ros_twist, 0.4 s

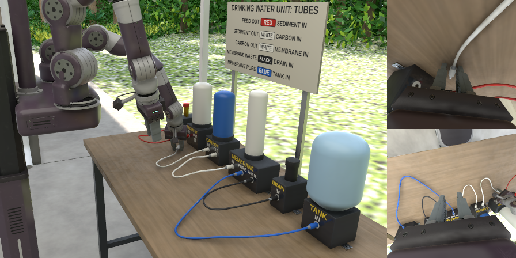R 268 -277 254, 22 20 -95, -4 98 20, 28. L 542 139 17, 26 34 -90, -80 60 0, 25. Base. Camera -117 -1291 636, 43 84 -32, 89 -45 2

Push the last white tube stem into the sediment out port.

right_twist: {linear: {x: 0.000, y: 0.000, z: 0.000}, angular: {x: 0.00, y: 0.00, z: 0.00}}
right_gripper: {position: 0.028}
left_twist: {linear: {x: -0.004, y: -0.002, z: 0.001}, angular: {x: 0.00, y: 0.00, z: 0.00}}
left_gripper: {position: 0.000}
cmd_vel: {linear: {x: 0.000, y: 0.000}, angular: {z: 0.000}}
